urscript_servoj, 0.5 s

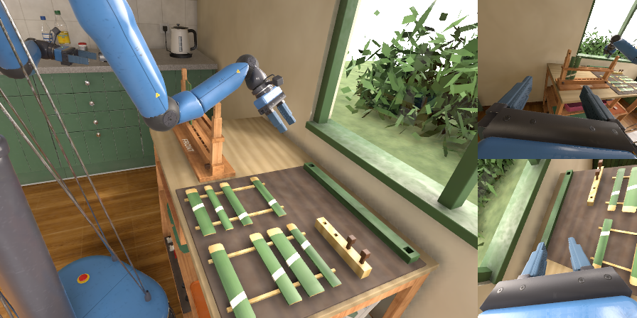R joints 20 16 97 -40 -91 -102, 502 -524 233, 3 -70 -72, -95 20 -24, 44. L joints 50 25 71 83 -107 94, 527 418 294, 54 -83 -14, -84 -55 0, 94. Torso joints 779. Base. Camera -319 -737 589, 78 35 -52, 45 -89 7
servoj([0.3525, 0.2750, 1.6930, -0.6987, -1.5955, -1.7790]) # right
rq_move(136) # right
servoj([0.8703, 0.4383, 1.2347, 1.4523, -1.8752, 1.6349]) # left
rq_move(0) # left
set_torso([0.779])
set_base([0.000, 0.000, 0.0000])

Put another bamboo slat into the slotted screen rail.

servoj([0.5997, 0.2701, 1.6633, -0.6468, -1.6022, -1.8048]) # right
rq_move(155) # right
set_base([0.000, 0.000, 0.0004])
